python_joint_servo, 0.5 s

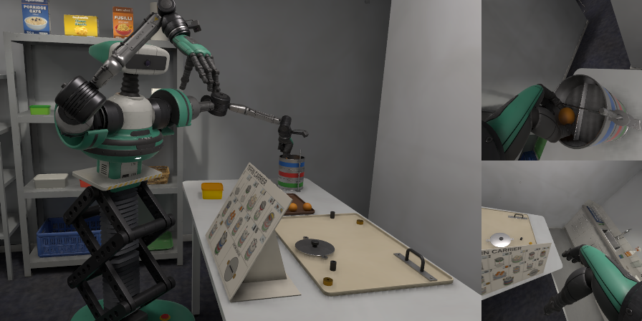R joints 113 33 -52 92 71 -115 49, 494 -136 1275, 0 0 -100, 100 0 0, 96, tips 15 -12 123, 21 106 124, 4 106 125, -13 107 122, -28 104 102. L joints 34 97 -47 65 65 -74 80, 275 801 895, -17 -4 -98, 23 -97 0, 19, tips 15 -21 125, 15 -68 125, 7 -44 67, -10 -41 59, -22 -41 54. Torso joints 232. Base. Camera 1206 -971 1312, -55 81 -21, 82 57 3
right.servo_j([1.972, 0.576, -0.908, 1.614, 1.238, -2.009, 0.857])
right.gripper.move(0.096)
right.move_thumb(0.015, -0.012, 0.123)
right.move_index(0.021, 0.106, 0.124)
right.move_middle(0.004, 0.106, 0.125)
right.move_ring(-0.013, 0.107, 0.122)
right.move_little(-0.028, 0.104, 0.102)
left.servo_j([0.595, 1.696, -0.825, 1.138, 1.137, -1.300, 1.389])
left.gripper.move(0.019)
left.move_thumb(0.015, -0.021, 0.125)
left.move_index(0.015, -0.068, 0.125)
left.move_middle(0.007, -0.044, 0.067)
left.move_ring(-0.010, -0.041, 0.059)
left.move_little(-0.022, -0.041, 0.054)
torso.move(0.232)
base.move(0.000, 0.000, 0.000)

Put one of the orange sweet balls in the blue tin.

left.servo_j([0.594, 1.694, -0.827, 1.138, 1.137, -1.297, 1.392])
left.gripper.move(0.024)
left.move_thumb(0.015, -0.018, 0.125)
left.move_index(0.015, -0.072, 0.125)
left.move_ring(-0.010, -0.041, 0.060)
left.move_little(-0.021, -0.040, 0.055)
